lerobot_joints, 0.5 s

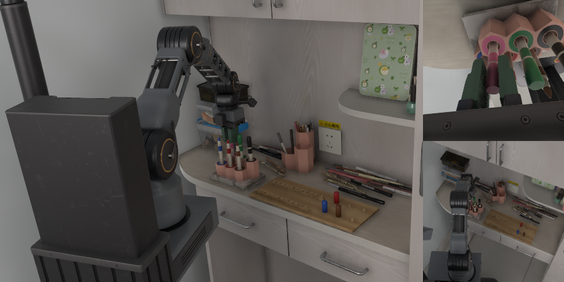R joints -1 46 83 0 51 24, 592 9 137, 0 0 -100, -38 -92 0, 15. Torso joints 504. Base. Camera -865 -592 776, 84 39 -38, 37 -92 -11
{"j1.pos": -1.0, "j2.pos": 45.8, "j3.pos": 83.5, "j4.pos": -0.1, "j5.pos": 50.9, "j6.pos": 23.7, "grip.pos": 16, "t1.pos": 503.5, "forward.pos": 0.0, "left.pos": 0.0, "turn_left.pos": 0.0}

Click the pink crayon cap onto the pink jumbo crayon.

{"j1.pos": -1.0, "j2.pos": 44.9, "j3.pos": 83.7, "j4.pos": -0.1, "j5.pos": 51.7, "j6.pos": 23.6, "grip.pos": 0, "t1.pos": 503.4, "forward.pos": 0.3, "left.pos": 0.0, "turn_left.pos": 0.0}
